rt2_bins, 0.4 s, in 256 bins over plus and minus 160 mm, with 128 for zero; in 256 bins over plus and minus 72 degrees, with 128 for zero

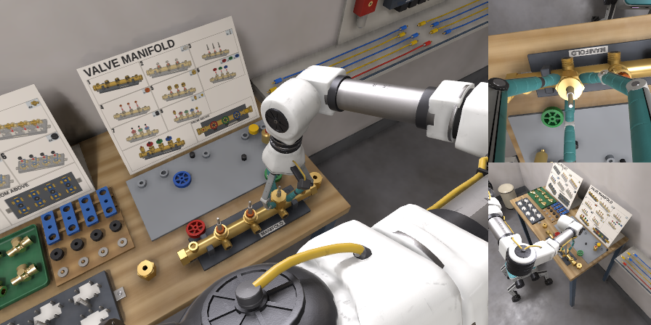R 359 -402 70, 0 2 -100, 49 87 1, 30, tips 0 -21 199, 19 11 199, -18 11 199. Base. Camera 10 -193 769, 55 -20 -81, -38 -92 -3

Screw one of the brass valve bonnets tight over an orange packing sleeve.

0 128 128 128 128 128 114 206 128 114 132 148 138 135 111 140 135 128 128 128
